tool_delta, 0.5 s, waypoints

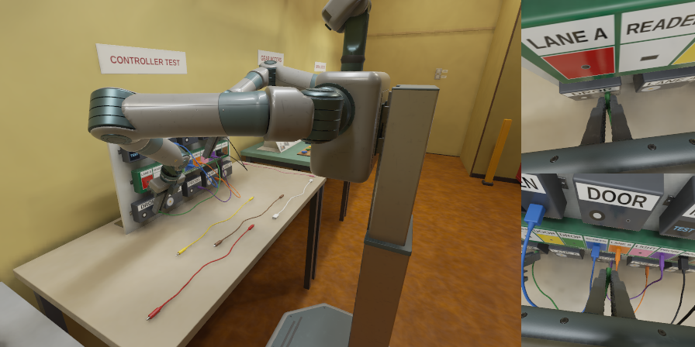R -227 325 1101, -43 87 24, 48 0 88, 9. L -393 489 917, -44 87 24, 47 0 88, 9. Base. Camera 564, 0 35 94, 100 -1 0

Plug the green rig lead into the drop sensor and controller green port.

R499500499500500500491 L499500498499500501514 B499500500
